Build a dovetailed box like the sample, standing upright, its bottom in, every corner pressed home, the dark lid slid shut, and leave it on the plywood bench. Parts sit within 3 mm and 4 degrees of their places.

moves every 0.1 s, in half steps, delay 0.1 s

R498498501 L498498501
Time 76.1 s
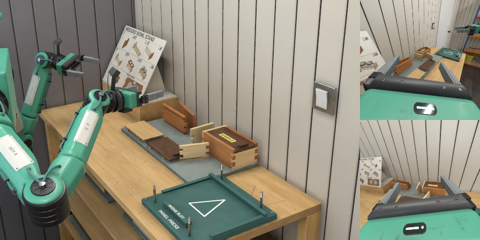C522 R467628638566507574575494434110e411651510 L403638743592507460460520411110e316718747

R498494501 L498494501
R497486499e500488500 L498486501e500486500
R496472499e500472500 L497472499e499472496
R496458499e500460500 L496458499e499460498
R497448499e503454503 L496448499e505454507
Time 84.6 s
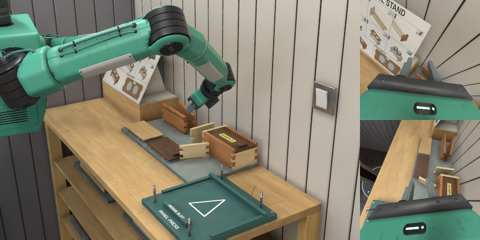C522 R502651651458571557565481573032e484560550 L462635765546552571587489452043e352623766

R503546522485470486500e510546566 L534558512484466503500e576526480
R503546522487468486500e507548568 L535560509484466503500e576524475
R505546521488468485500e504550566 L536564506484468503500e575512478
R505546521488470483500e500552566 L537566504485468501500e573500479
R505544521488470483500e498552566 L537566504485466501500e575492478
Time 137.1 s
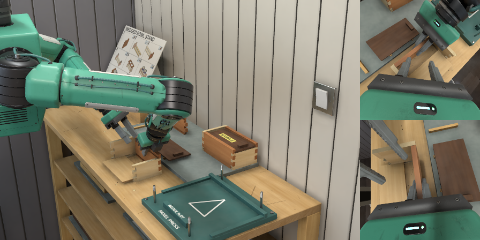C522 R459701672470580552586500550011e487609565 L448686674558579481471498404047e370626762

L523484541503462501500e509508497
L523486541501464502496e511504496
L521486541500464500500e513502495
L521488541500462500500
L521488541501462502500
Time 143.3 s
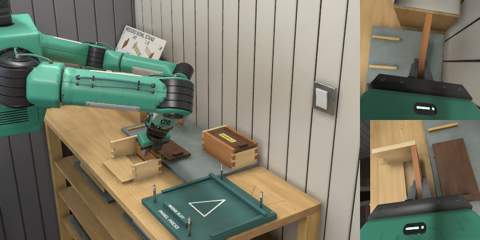C522 R459702672470580552586500550011e487608565 L484686746480587545591500541012e405626745

L474490486500538500500
L475492483500538500500
L474490481500538500500
L473490482500538500500
L473492484500538500500
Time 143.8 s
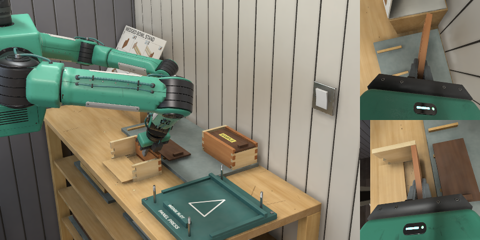C522 R459702672470580552586500550011e487608565 L477682743497587549600499507012e394623754

L475492483500536500500
L474490481500536500500
L474490481500538500500
L473490482500538500500
L473490482500538500500
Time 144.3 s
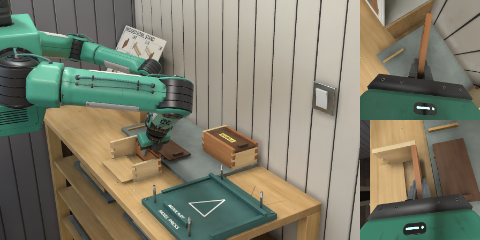C522 R459702672470580552586500550011e487608565 L470681739514587547596499472012e383620760

L474490480500538500500e462480520
L474492480500538500500
L474490480500538500500
L474490480500536500500
L472490480500536500500
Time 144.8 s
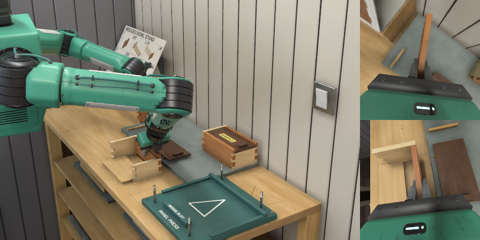C522 R459702673470580552586500550011e487608565 L464679734530587539580499441012e372616765

L472492480500538500500
L474492480499538498500
L473490478499538498500
L471490478500538500500
L471490478502538499500
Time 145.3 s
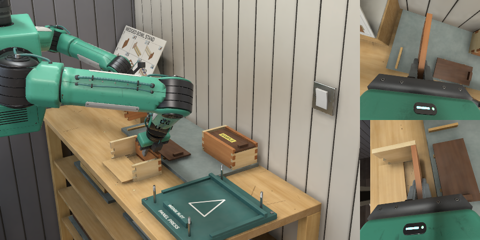C522 R459702673470580552586500550011e487608565 L457677729542587526555499417012e360612769

L471492478500538500500
L469492477500538500500
L469490479500538500500e463476504
L471490478500538500500
L471490478500538500500
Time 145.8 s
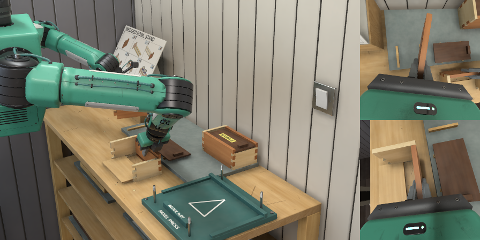C522 R459702673470580552586500550011e487608565 L449676724548587510523499403012e348607770

L469492477500538500500
L470490475500538500500
L469490471500536500500
L470488464500536500500
L471488455500538500500
